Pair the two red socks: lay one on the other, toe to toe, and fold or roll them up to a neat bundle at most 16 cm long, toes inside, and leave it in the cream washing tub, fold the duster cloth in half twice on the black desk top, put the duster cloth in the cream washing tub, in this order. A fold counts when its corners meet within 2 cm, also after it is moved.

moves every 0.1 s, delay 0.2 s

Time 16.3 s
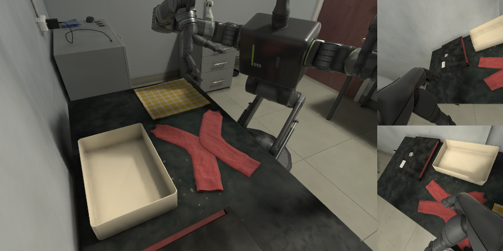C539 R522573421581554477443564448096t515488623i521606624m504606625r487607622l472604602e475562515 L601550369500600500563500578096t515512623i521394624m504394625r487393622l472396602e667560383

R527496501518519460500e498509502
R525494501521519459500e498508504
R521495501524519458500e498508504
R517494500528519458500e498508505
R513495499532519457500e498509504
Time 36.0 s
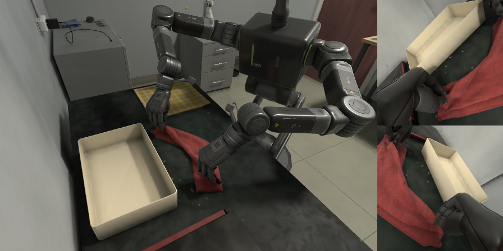C539 R477638423500600500462500407000t516551621i521561626m506555627r488550622l472551609e474562520 L518638364500600500597500525000t515462625i521448626m507449625r488453622l472451609e620594380

R503509502e500502496 L503509502
hold
hold
hold
L501500500
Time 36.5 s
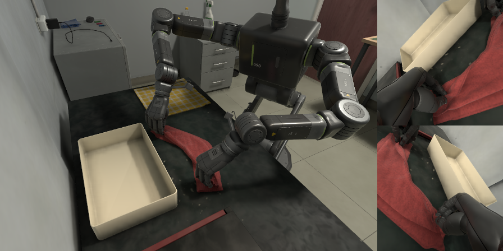C539 R476643423500600500467500406000t516551621i520561626m506555627r488550622l472551609e474564518 L518643363500600500598500522000t515462625i521448626m507449625r488453622l472451609e619598381

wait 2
R501498501t504529480i499477489m499485492r500502500l500502500 L501498500t505458476i497525488m498512494r500498500l500498500
Rt501508494i500491496m498499497r499510501l498508501 Lt502478490i499507497m497499498r499489501l498492501
R501497500t499477503i501509499m498516500r500521501l499522501 L501497501t500507499i500487500m498483500r499480501l499482501
R501495500t498464503i501517499m498520499r500523500l500525500 L501495501t500520500i500479500m499478501r499476501l500479500
R501486500t497461503i501519500m499518499r501514499 L501486500t500524500i499478499m500480500r501485499l501484499
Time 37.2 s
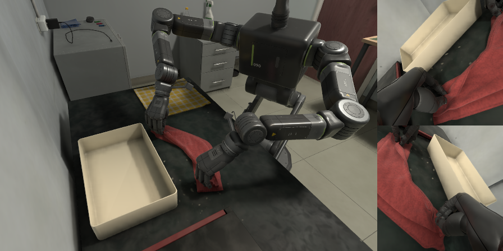C539 R476643423500600500467500406000t517550621i519563626m506556626r487556622l471557610e474564519 L518643363500600500597500522000t515461624i521447626m504446625r487446622l471446610e619598381

R501476501t499479501i501511500m499513499r500511499l501510499 L501476500t500516500i500486499m500490500r501491499l501491499
R502466501t500494500i501502500m499507500l501505499 L501466501t500504500i500496499m500497500l501494499e498482497
R501460500 L501461501e497479497
R501464500 L501464501m500501500
R501473500t500501500 L501473501
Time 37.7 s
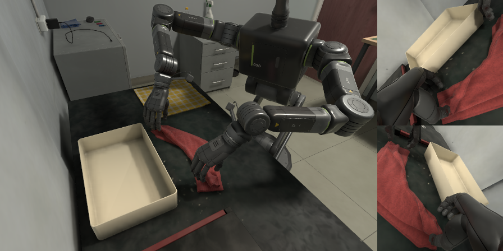C539 R476632423500600500467500406052t515513624i521580625m504579625r487579622l472581609e474561521 L518632363500600500597500522042t515482624i521425625m504425625r487425622l472425609e619593380

R501485500 L501486500
L501494500
hold
hold
hold
hold
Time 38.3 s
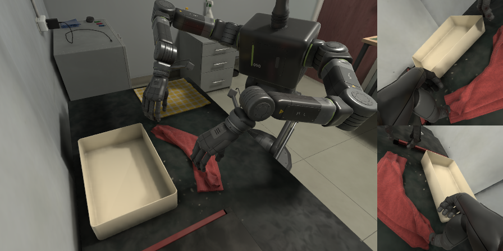C539 R476623423500600500467500406050t515514624i521579625m504580625r487580622l472582609e475557523 L518623363500600500597500522040t515481625i521426625m504425625r487425622l472423609e618587380

hold
R501498501 L501498500
hold
L501498501
hold
R501499500
B503502495
B511507482
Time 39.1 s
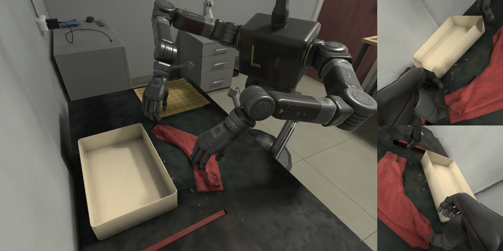C539 R476623423500600500467500406050t515514624i521579625m504580625r487580622l472582609e475557523 L518623363500600500597500522040t515481625i521426625m504425625r487425622l472423609e618587380

B523513464
B533518449
B539520442
B538520443
B533518449
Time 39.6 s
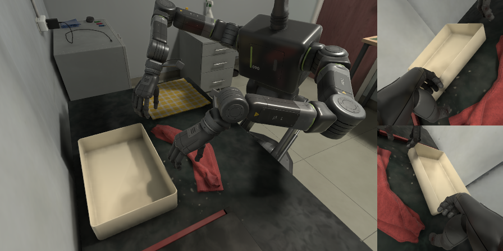C539 R464623427500600500455500410050t515514624i521579625m504580625r487580622l472582609e475557526 L498623363500600500599500510040t515481625i521426625m504426625r487425622l472423609e603588370

B524513462
B512506481
hold
hold
hold
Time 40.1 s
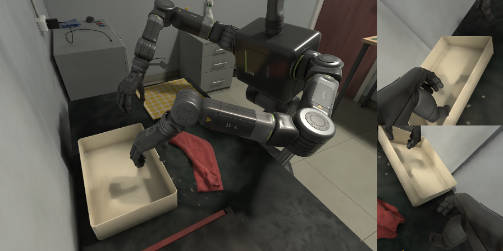C539 R451623434500600500443500418050t515514624i521579625m504580625r487580622l472582609e476556531 L476623366500600500600500496040t515481625i521426625m504426625r487425622l472423609e577587355

hold
hold
hold
hold
R507499498500496500500 L509498497
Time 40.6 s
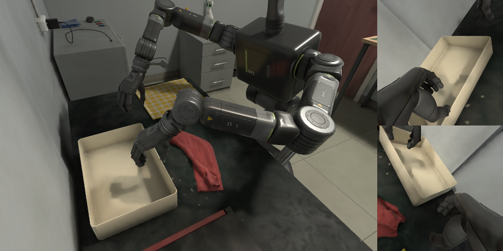C539 R451623434500600500444500417050t515514624i521579625m504580625r487580622l472582609e476557531 L476623366500600500600500496040t515481625i521426625m504426625r487425622l472423609e577587356

R513500495500492500500 L518497492500501500500
R519500492500488500500 L526497487
R524500490500485500500 L532496484500501500500
R526501489500484500500 L537496482500502500500
R527501489500483500500 L540495481
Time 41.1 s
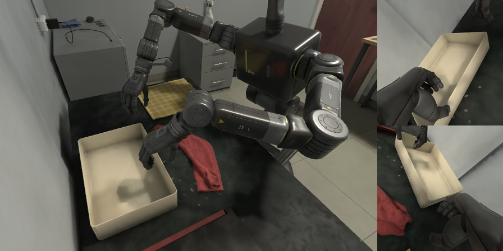C539 R458623431500600500458500409050t515514624i521579625m504580625r487580622l472582609e475558530 L486622361500600500600500495040t515481625i521426625m504426625r487425622l472423609e586588351

R528501489500482500500e498501490 L541495481500501500500
R528502489500482500500 L541495481500502500500e538497490
R527501489499482500500 L540495481
R527502489499482500500 L540495481501502500500
R527501489500482500500 L540495481
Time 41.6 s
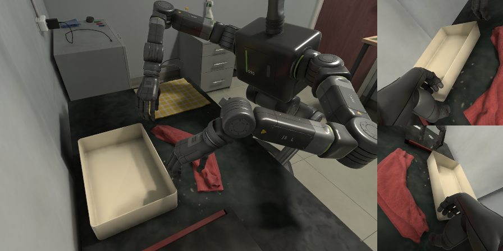C539 R471625426500600501486501401050t515514624i521579625m504580625r487580622l472582609e475558527 L505620352500600500600500492040t515481625i521426625m504426625r487425622l472423609e603588346

R527501489500483500500 L540495481500502499500
R527501489500483500500 L540495481
R527502490500482500500 L540496482500502500500
R528502490500482500500e498507481 L540495481
R527501490500482500500e499506480 L540495481500501500500
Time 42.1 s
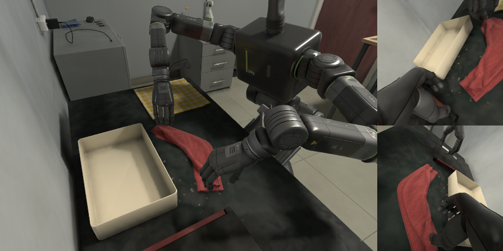C539 R487626419499600500523500403050t515514624i521579625m504580625r487580622l472582609e473563518 L529618340500600500599500489040t515481625i521426625m504426625r487425622l472423609e628587345

R526501490500482500500e499508480 L540495482500502499500
R526501489499483499500e499511480 L539495482
R526502490500484499500e500510478 L536495483500502500500
R523501491500485500500e501507479 L532495485
R519500493500487500500 L526496488
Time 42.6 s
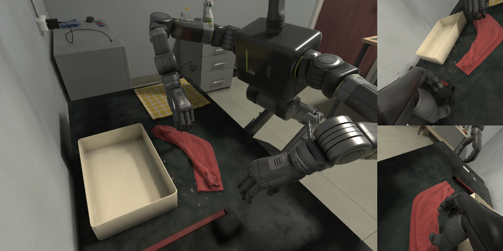C539 R500627413500600500550500414050t515514624i521579625m504580625r487580622l472582609e472566509 L548616331500600500599500486040t515481625i521426625m504426625r487425622l472423609e642585348

R514500496500491500500 L519497492
R507499499499495500500 L510497497500501499500
R502499500 L503498500
L500498501500500500500
hold
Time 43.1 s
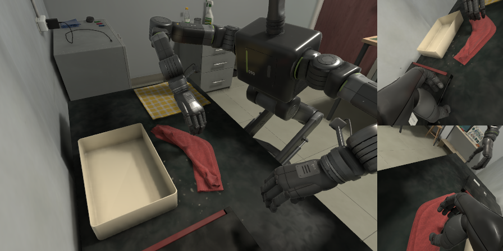C539 R508628410500600500565500424050t515514624i521579625m504580625r487580622l472582609e473569502 L558615326500600500599500484040t515481625i521426625m504426625r487425622l472423609e650583350

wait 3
R499499502 L499499502
R499500503
hold
L500498502
hold
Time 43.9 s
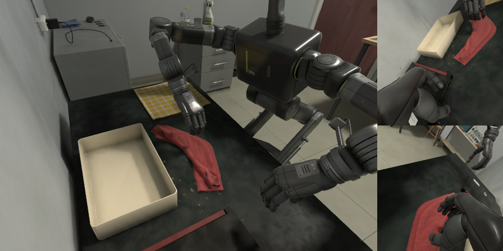C539 R507628410500600500565500424050t515514624i521579625m504580625r487580622l472582609e473569502 L558615326500600500599500485040t515481625i521426625m504426625r487425622l472423609e650584350

hold
R500506501
R500515501
R500524501
R499527501501499499500e500514495
R500525501e500512495
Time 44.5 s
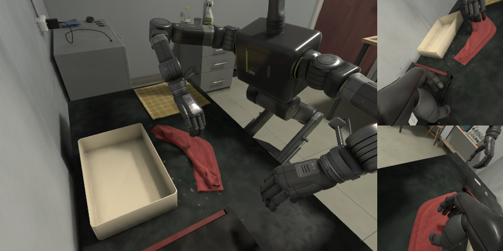C539 R507633410500600500565500424050t515514624i521579625m504580625r487580622l472582609e472573502 L558615326500600500599500485040t515481625i521426625m504426625r487425622l472423609e650584350

R501520501
R500515501
R500510501
hold
R500502502
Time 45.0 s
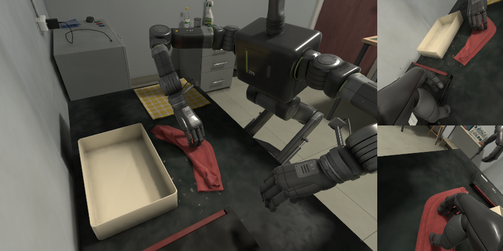C539 R507644410501600501565500424050t515514624i521579625m504580625r487580622l472582609e472578500 L558615326500600500599500485040t515481625i521426625m504426625r487425622l472423609e650583350

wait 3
Rt500501500
Rt500503500i500498500m500497500r500497500l500497500
Rt500505500i500495500m500495500r500495500l500495500
Rr500495500l500495500
Rt500505500i500496500m500495500r500495500l500495500
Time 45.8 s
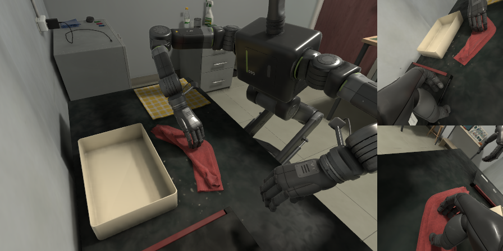C539 R507644410501600500565500424050t515514624i521579625m504579625r487579622l472581609e472578500 L558615326500600500599500485040t515481625i521426625m504426625r487425622l472423609e650584350

Ri500496500m500495500r500495500l500495500
Rt500504500i500496500r500495500l500495500
Rt500505500i500496500m500496500r500495500l500495500
Rt500505500i500496500m500496500r500495500l500495500
Rt500505500i500496500m500496500r500495500l500495500 L500499501
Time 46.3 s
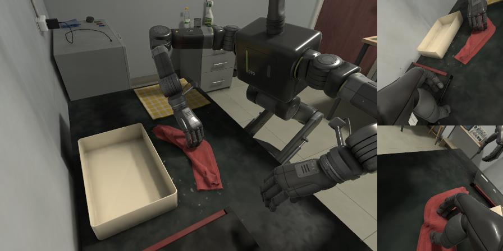C539 R507644410501600500565500424040t515518624i521572625m504572625r487571622l472573609e472578500 L558615326500600500599500485040t515481625i521426625m504426625r487425622l472423609e650584350

Rt500506500i500496500m500496500r500495500l500495500
Ri500496500m500496500r500495500l500495500
Rt500506499i500496500m500496500r500495500l500495500
Rt500507499i500496500m500496500r500495500l500495500
Rt500506500i500496500m500496500r500495500l500495500
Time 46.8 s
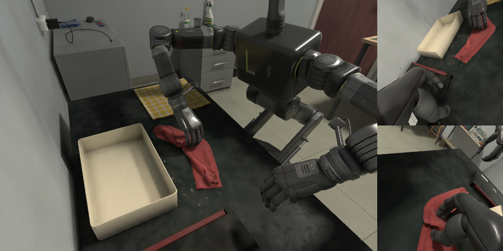C539 R507644410500600500565500424029t515523625i521566625m504566625r487562622l472564609e472578500 L558615326500600500599500485040t515481625i521426625m504426625r487425622l472423609e650584350

Rt500505500i500496500m500496500r500495500l501495500
Rt500505500i500496500m500496500r500494500l501495500
Rt500506500i500496500m500496500r500494500l500495500
Rt500506500i500496500m500496500r500494500l500495500
Rt500507500i500495500m500496500r500494500l500495500
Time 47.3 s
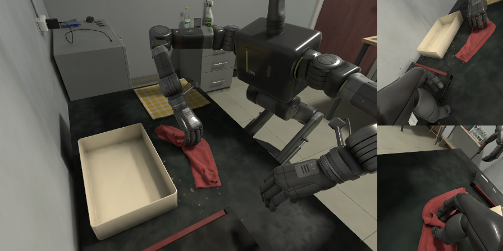C539 R507644410500600500565500424018t515528625i521561625m504561625r487555622l473557609e472578500 L558615326500600500599500485040t515481625i521426625m504426625r487425622l472423609e650584350

Rt500508499i500495500m500496500l500495500
Rt500508499i500495500m500495500
Rt500503499i500494500m500495500
Ri500493499m500495500
Rt500503499i500492498m500494499
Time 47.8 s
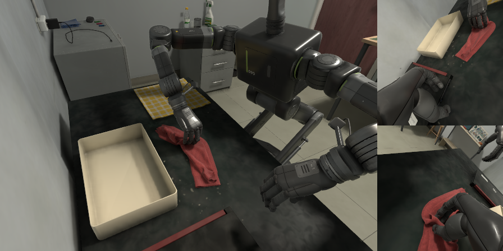C539 R507644410500600500565500424008t515533625i521556626m504556625r487548622l472549609e472578500 L558615326500600500599500485040t515481625i521426625m504426625r487425622l472423609e650584350

Rm500494499
Rt500505499i500498499m500498499
Rt502522493i498490496m501495497
Rt504538483i497481491m501491495
Rt507547473i497474486m501487492
Rm501487493
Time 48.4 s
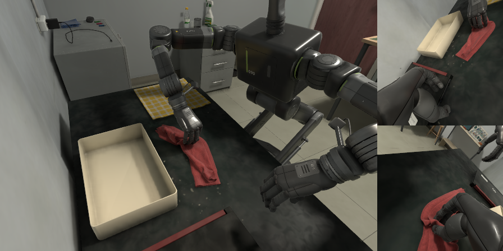C539 R507644410500600500565500424004t515532625i521551626m504551625r487548622l472549609e472578500 L558615326500600500599500485040t515481625i521426625m504426625r487425622l472423609e650584350

hold
hold
R501501502t506545474
R500492502501501499500
R500481502502502498500i497473486
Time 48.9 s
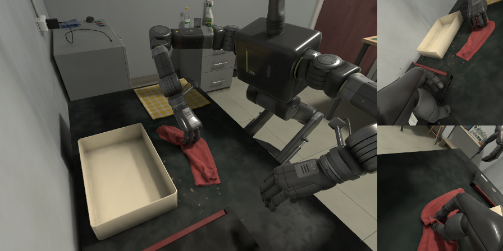C539 R507644410500600500565500424002t516535625i522551626m508551626r487548623l472549609e472578500 L558615326500600500599500485040t515481625i521426625m504426625r487425622l472423609e650584350

R499468503502504497500e501483503
R499460506502505496500t506545473i497473486e501480507
R498454509503505495500e501479510
R496452513504506494500m497486493e500482513
R495450514504506494500e501480515
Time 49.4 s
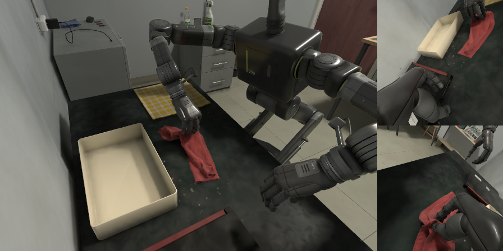C539 R507630412506600504561500420001t516535625i521551626m509552626r487548623l472549609e473572502 L558615326500600500599500485040t515481625i521426625m504426625r487425622l472423609e650583350

R495450516504506494500t506546474m499485492e502480515
R495449517504506495500t507546474i497472485m504485492e503481515
R496451517504506495500e504481512
R496452515503506494500t507546473e504483512
R495455514503505494500e504485510
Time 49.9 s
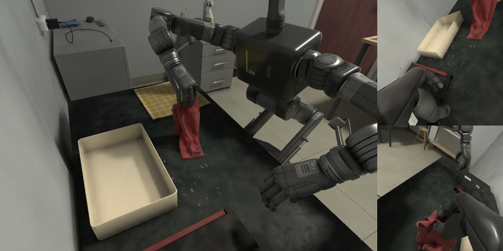C539 R504604420517598510551500414001t515536624i521552626m504552627r487548623l472549609e473561511 L558615326500600500599500485040t515481625i521426625m504426625r487425622l472423609e650583350

R496464512503504496500r501498499e504487506
R498474509502503497500
R500487506
hold
hold
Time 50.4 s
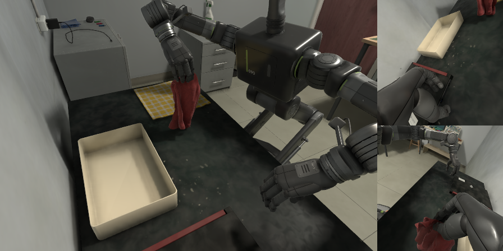C539 R503585425525596512544500410001t515536624i521552626m505553627r487549623l472549609e475553516 L558615326500600500599500485040t515481625i521426625m504426625r487425622l472423609e650583350

hold
R500499501
hold
hold
hold
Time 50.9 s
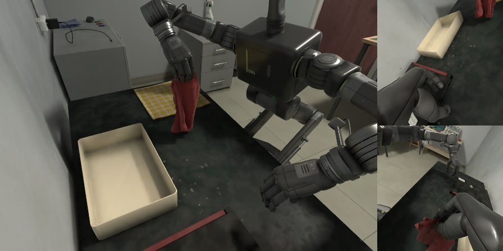C539 R503585425525596512544500410001t515536624i521552626m505553627r487549623l472549609e475553516 L558615326500600500599500485040t515481625i521426625m504426625r487425622l472423609e650583350

hold
hold
hold
hold
hold
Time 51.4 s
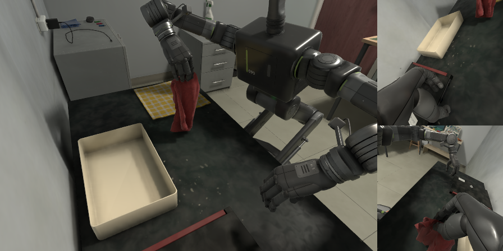C539 R503585425525596512544500410001t515536624i521552626m505553627r487549623l472549609e475553516 L558615326500600500599500485040t515481625i521426625m504426625r487425622l472423609e650583350

hold
hold
hold
hold
hold
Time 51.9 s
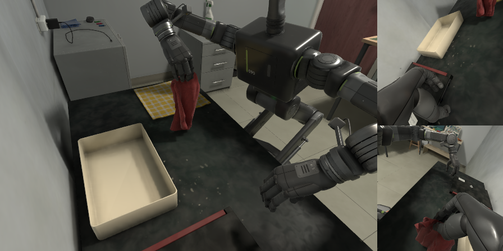C539 R503585425525596512544500410001t515536624i521552626m505553627r487549623l472549609e475553516 L558615326500600500599500485040t515481625i521426625m504426625r487425622l472423609e650583350

hold
hold
hold
hold
hold
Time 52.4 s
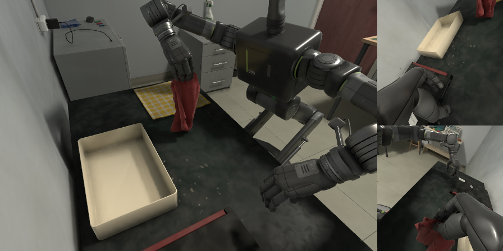C539 R503585425525596512544500410001t515536624i521552626m505553627r487549623l472549609e475553516 L558615326500600500599500485040t515481625i521426625m504426625r487425622l472423609e650583350

hold
R504507495
R508516487
R511524478
R514528472e500506471
